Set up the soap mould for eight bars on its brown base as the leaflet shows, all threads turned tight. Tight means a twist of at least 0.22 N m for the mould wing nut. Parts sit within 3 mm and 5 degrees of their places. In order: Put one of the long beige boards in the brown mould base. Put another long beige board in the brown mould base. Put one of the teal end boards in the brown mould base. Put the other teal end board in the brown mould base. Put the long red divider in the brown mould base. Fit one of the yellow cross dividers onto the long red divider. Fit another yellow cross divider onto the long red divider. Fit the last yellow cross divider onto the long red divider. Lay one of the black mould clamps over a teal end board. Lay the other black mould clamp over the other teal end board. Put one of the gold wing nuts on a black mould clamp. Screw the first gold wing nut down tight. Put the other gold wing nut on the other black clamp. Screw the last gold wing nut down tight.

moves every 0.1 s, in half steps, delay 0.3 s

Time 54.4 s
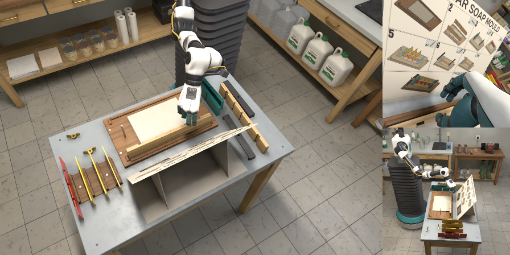C556 R509707407500600500478500402029t515525624i524569625m506568625r490540566l479539560e497684506

R575506536501540502500
R582510539500540500500
R584512542500540500500
R586514543500540500500
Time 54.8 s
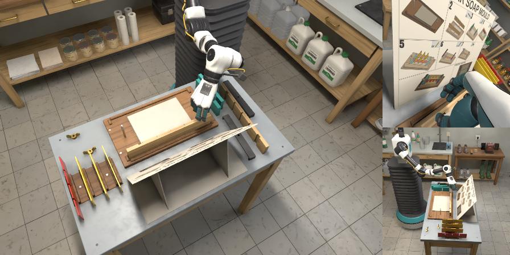C556 R521708413500600500451500413029t515525624i524569625m506568625r490540566l479539560e511685508

R589516544500540500500
R592516545500540500500
R590516546500540500500
R589514544500540500500
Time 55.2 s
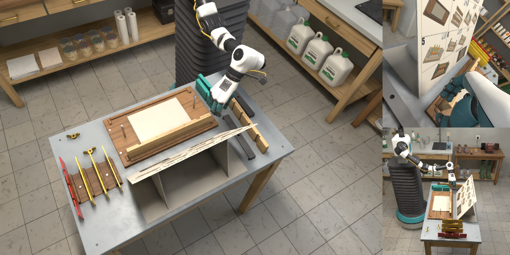C556 R538711421500600500429500430029t515525624i524569625m506568625r490540566l479539560e527682512

R571512536500532500500
R537502521
hold
hold
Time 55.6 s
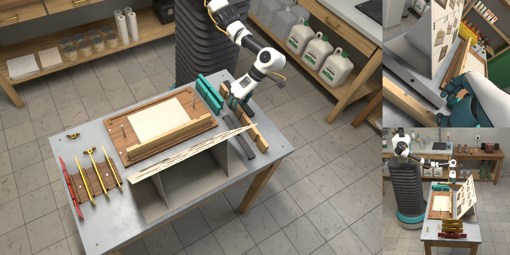C556 R556715429500600500412500452029t515525624i524569625m506568625r490540566l479539560e541674514

hold
hold
hold
R502516503
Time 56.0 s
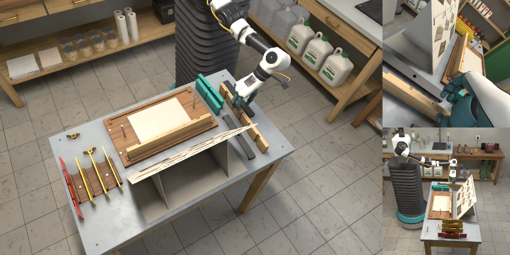C556 R559715431500600500410500456029t515525624i524569625m506568625r490540566l479539560e544671513

R501532502
R499538503500502500500
R501532502
R501530502
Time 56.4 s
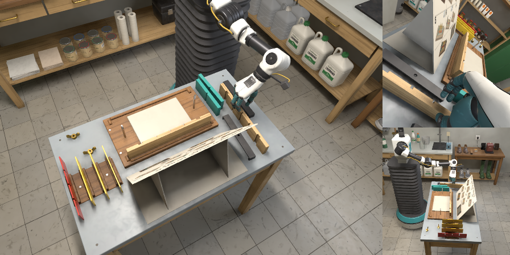C556 R559718431500600500410500456029t515525624i524569625m506568625r490540566l479539560e544671513

R499528503
R499516503
R500506504
hold
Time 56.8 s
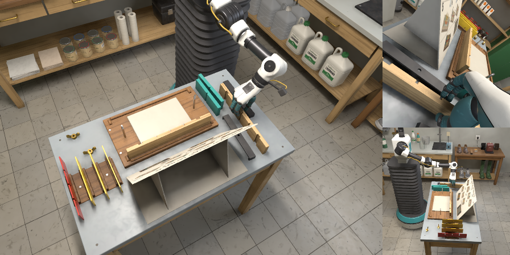C556 R559725430500600500410500456029t515525624i524569625m506568625r490540566l479539560e544670513

hold
hold
Rt500505500i500495500m500496500
hold
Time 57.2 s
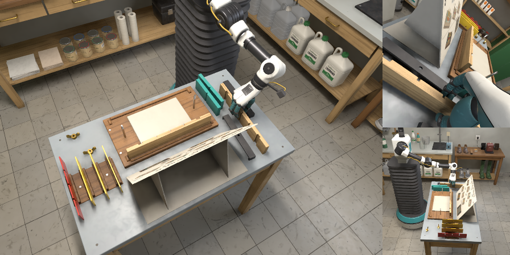C556 R559727431500600500410500456029t515525624i524569625m506568625r490540566l479539560e544670513

Ri500495500m500496500
Rt500504500i500495500m500495500
Rt500504500i500495500
Ri500494500m500495500
Rt500504500i500494500m500495500
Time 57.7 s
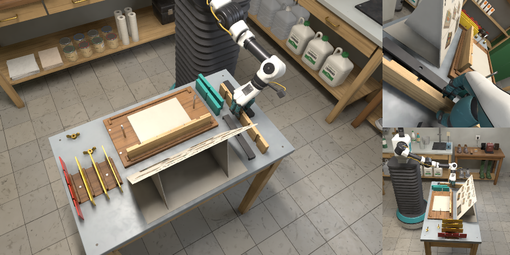C556 R559727431500600500410500456019t515530624i524564625m506564625r490540566l479539560e544670513

Rt500499500i500499500m500495500
Rt500505499i499497499m500499499
Rt501515495i498493497m500496497r500500498l500501498
Rt502524492i498489496m500492496r500500497l500500497
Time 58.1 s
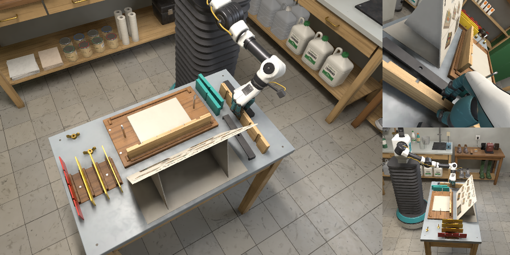C556 R559727431500600500410500456012t515532625i524559626m506559626r490540566l479539560e544670513

Rt502525490i498487495m499490495
R499490503m499489495r500500497l501500497
R499470503i497486495r500500497
R499446503500498500500t503523491l501501498
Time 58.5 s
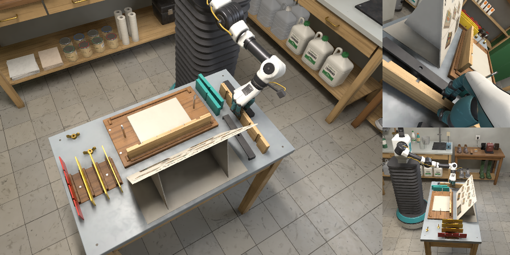C556 R559727431500600500410500456010t515534624i524559626m507559625r490540564l479539557e544670513

R495430503500494500500r500500497l500500498
R486424503500490500500
R466430505500480500500r500501497l500500498
R447440507500470500500
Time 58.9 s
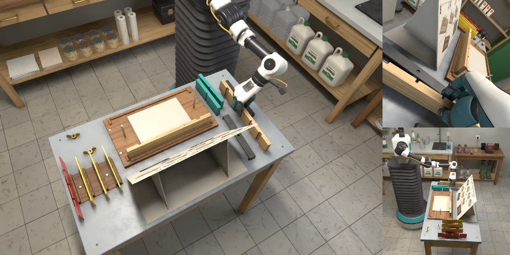C556 R559721431500600500410500456009t515534624i524558626m506559625r490540561l479540555e544671513

R433456508500462500500
R431464509498460501500r500501499l500501499
R431470509498460501500
R433470508500460500500
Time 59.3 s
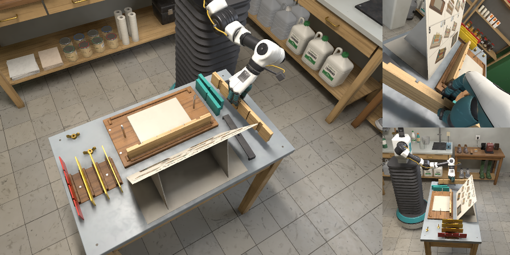C556 R551708431500600500419501442009t515534624i524558626m506559625r490541558l479540553e540678516

R433470508500460500500r499501499l500501499
R433470508501460502500
R433470508500462500500
R433470508500460500500
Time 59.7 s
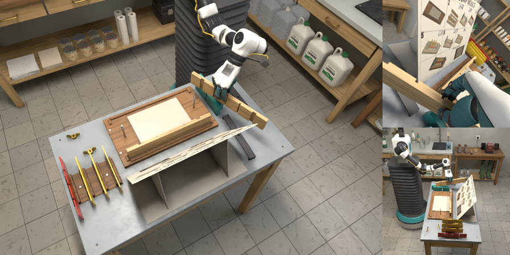C556 R537703432501600500438501421009t515534624i524558626m506559625r490541557l478541552e529688520

R433470508500460500500
R431470509500460500500
R431470509500462500500
R436472509500464500500
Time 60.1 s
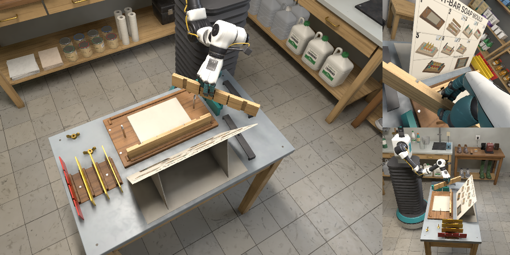C556 R523698434500600500463500407009t515534624i524558626m506559625r490542556l478542551e514694520

R460478506500476500500
hold
hold
hold
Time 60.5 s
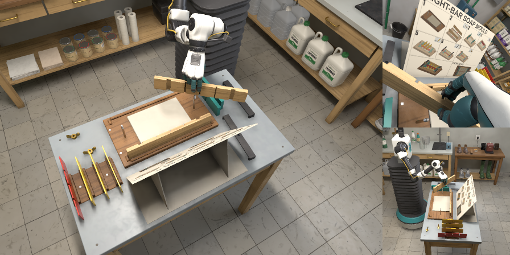C556 R509693435499600500488500401009t515534624i524558626m506559625r490542556l478542551e490694517

hold
hold
B498497502
B495492505
